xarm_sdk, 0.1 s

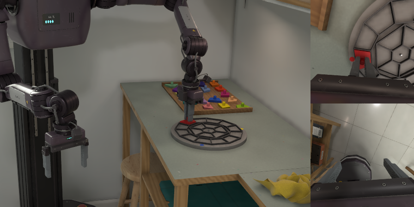R 481 -168 810, 0 0 -100, 0 -100 0, 110. L 383 417 819, 0 0 -100, 99 -10 0, 12. Base. Camera 1632 -748 1465, -74 59 -33, 61 79 3
right.set_servo_cartesian([480.6, -167.7, 810.3, 179.9, 0.1, 0.0])
right.set_gripper_position(850)
left.set_servo_cartesian([382.9, 416.8, 818.8, -179.7, 0.1, 84.1])
left.set_gripper_position(90)
base.move(0.0, 0.0, 0.0)

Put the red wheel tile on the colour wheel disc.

right.set_servo_cartesian([480.5, -167.8, 810.4, 179.9, 0.0, 0.0])
left.set_servo_cartesian([382.6, 416.9, 818.7, -179.6, 0.0, 84.1])
left.set_gripper_position(221)
